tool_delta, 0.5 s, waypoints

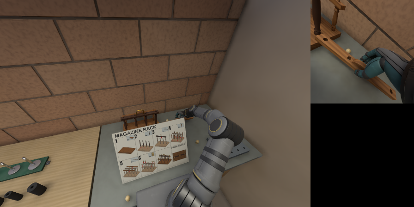R 192 641 604, -17 98 -5, -29 0 96, 19, tips 13 25 104, 19 57 105, 5 56 105. Base. Camera 720, 0 61 79, 100 0 0

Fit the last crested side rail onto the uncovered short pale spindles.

R657490404504500501485t501514496i499493498m500493498
